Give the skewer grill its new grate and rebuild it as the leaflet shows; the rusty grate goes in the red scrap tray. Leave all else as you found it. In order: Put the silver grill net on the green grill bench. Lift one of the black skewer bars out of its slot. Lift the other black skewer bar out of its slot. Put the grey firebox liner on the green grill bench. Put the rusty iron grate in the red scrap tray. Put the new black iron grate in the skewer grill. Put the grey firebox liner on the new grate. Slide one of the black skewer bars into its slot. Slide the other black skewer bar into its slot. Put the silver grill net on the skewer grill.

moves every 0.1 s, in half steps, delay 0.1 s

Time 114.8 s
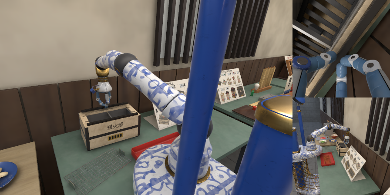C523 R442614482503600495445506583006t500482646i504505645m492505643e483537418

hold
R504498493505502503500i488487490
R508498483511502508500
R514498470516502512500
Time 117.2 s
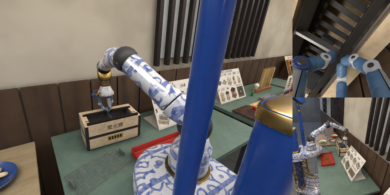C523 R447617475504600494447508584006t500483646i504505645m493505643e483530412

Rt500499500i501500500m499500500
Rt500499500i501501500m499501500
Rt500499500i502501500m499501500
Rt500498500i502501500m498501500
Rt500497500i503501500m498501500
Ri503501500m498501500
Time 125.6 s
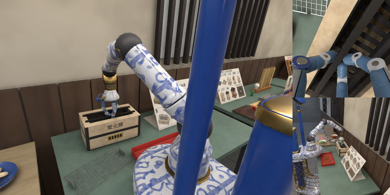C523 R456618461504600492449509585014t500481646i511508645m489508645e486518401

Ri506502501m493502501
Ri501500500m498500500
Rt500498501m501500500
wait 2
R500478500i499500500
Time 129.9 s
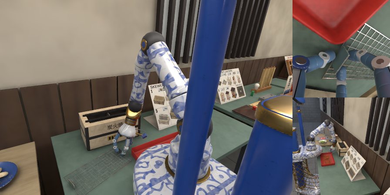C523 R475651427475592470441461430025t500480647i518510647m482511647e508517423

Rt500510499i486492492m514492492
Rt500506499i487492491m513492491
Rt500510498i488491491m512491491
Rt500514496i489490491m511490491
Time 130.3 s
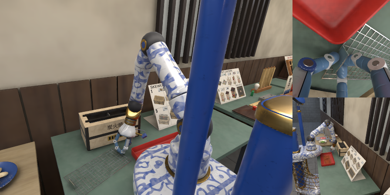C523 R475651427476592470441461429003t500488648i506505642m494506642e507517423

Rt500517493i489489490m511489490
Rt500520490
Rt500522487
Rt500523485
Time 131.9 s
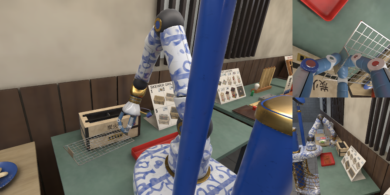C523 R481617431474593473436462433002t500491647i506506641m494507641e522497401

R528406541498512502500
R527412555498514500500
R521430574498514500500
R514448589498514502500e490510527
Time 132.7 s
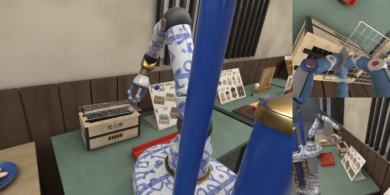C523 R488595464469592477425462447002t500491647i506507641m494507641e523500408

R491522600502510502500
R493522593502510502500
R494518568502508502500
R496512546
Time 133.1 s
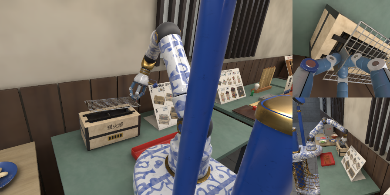C523 R487599482468592479421462451002t500491647i506507641m494507641e520508420

R497504522502502502500
R498500508
hold
hold
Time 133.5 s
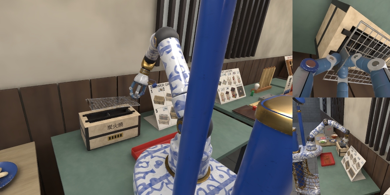C523 R486600486467592480421462452002t500491647i506507641m494507641e520512424

R493512496502502498500
R485526493503500495500
R480534490504500493500
R478538487504500491500
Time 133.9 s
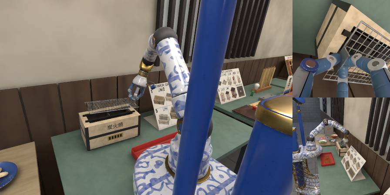C523 R484604485470594482420465452002t500491647i506507641m494507641e518512424

R484534488504500493500
R489524494503500496500
R496518499502500498500
R498516500
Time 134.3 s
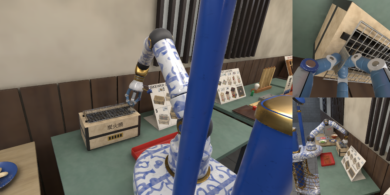C523 R481611484475595484418470451002t500491647i506507641m494507641e514513423

hold
R500502498
hold
hold
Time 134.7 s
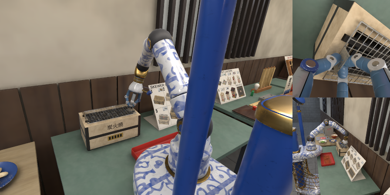C523 R481613484475596485418471451002t500491647i506507641m494507641e514514424

Rt500501500i491491493m509491493
Rt500501500i497497498m503497498
Rt500500499i501500500m499500500
Rt500501499i502501500m498501500
Rt500500499i502501500m498501500
Rt500499499i502501500m498501500
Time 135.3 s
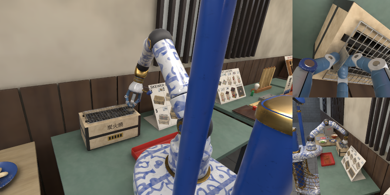C523 R481613484475596485418471451006t500488648i508508642m492508642e514514424

Rt500494499i506503501m494503501
Rt500489499i511504503m489505503
Rt500491500i511504504m489504504
Rt500496500i507502503m493502503
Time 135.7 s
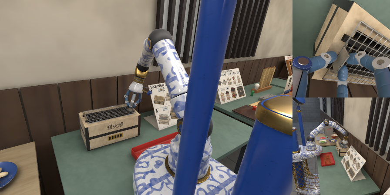C523 R481613484475596485418470451025t500479647i517511644m483512644e514514424

Ri502500502m498499502
Rt500501500i499498501m501498501
R500498500m502498501
R498486500e493498492
R498470500
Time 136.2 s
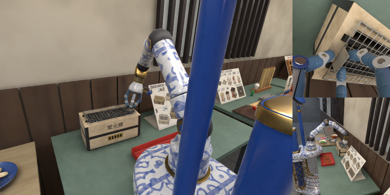C523 R481612484475596485418470451026t500479647i518510646m482511646e514514424

R500450500
R509434504
R524424513
R536420522
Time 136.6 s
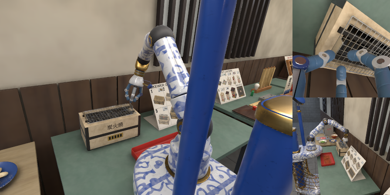C523 R483599485475596485418471451025t500479647i518510646m482510647e516510420

R544424525
R544432525
R535448520
R522466513
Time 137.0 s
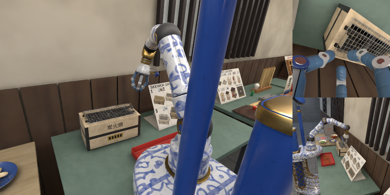C523 R492584490475596485418470451025t500479647i518510646m482510647e521508420

R511482508
hold
hold
hold
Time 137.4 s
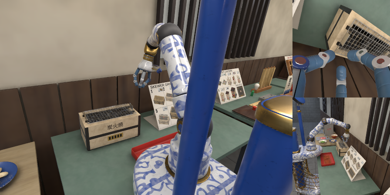C523 R493582491475596485418470451025t500479647i518510646m482510647e521509421

hold
hold
hold
hold
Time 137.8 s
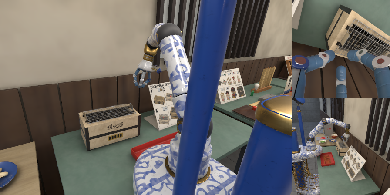C523 R493582491475595485418470451025t500479647i518510646m482510647e521509421

hold
hold
hold
hold
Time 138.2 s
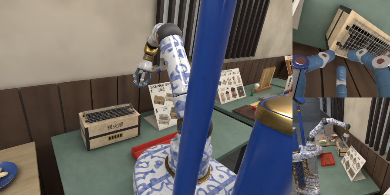C523 R493582491475595485418470451025t500479647i518510646m482510647e521509421

done
